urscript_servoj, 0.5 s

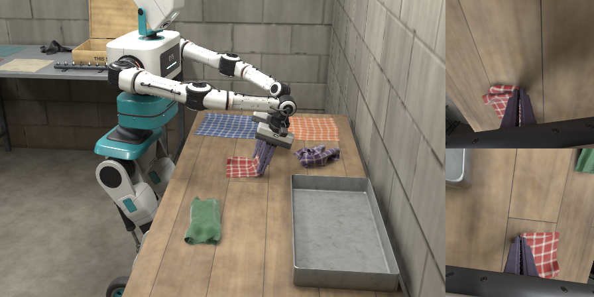R joints 83 12 -88 30 88 -103 -82, 568 -227 24, -30 -7 -95, -94 -17 31, 3. L joints 82 -12 -89 28 110 -81 -40, 526 -114 25, -24 -37 -90, 93 16 -32, 4. Torso joints 329. Base. Camera 914 -1910 876, -25 88 -41, 96 28 0
servoj([1.4563, 0.2040, -1.5415, 0.5204, 1.5409, -1.7890, -1.4359]) # right
rq_move(250) # right
servoj([1.4254, -0.2069, -1.5562, 0.4842, 1.9246, -1.4203, -0.7061]) # left
rq_move(247) # left
set_torso([0.329])
set_base([0.000, 0.000, 0.0000])

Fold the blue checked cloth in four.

servoj([1.4592, 0.2395, -1.5324, 0.5901, 1.5290, -1.7465, -1.4020]) # right
rq_move(220) # right
servoj([1.4356, -0.1818, -1.5635, 0.5312, 1.8931, -1.3778, -0.6878]) # left
rq_move(219) # left
set_base([0.000, 0.000, 0.0003])
